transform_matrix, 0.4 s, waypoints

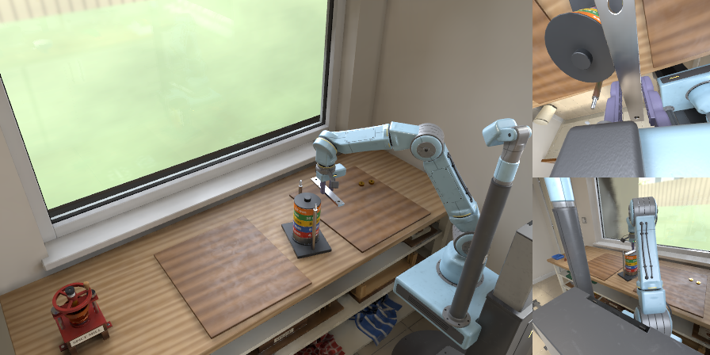R 482 319 245, 0 0 -100, -15 -99 0, 25. Base. Camera -533 1281 1241, 68 -47 -56, -57 -82 -1
matrix: 0.989 -0.150 -0.005 0.482 -0.150 -0.989 0.003 0.319 -0.005 -0.002 -1.000 0.245; gripper: 0.025
base: 0.000 0.000 0.000

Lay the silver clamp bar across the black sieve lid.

matrix: 0.951 -0.309 -0.004 0.460 -0.309 -0.951 -0.001 0.351 -0.004 0.002 -1.000 0.259; gripper: 0.000
